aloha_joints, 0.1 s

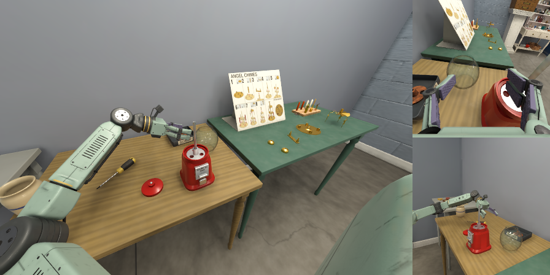R joints -38 86 70 89 44 65 44, 739 -265 206, -15 -91 -40, -99 10 13, 100. Torso joints 621. Base. Camera 230 -49 524, 70 -46 -55, -55 -83 0
[-0.663, 1.510, 1.219, 1.561, 0.767, 1.127, 0.765, 0.83, 0.621, 0.000, 0.000, 0.000]

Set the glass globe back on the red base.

[-0.603, 1.464, 1.250, 1.589, 0.830, 0.900, 0.696, 0.83, 0.621, 0.000, 0.000, 0.000]
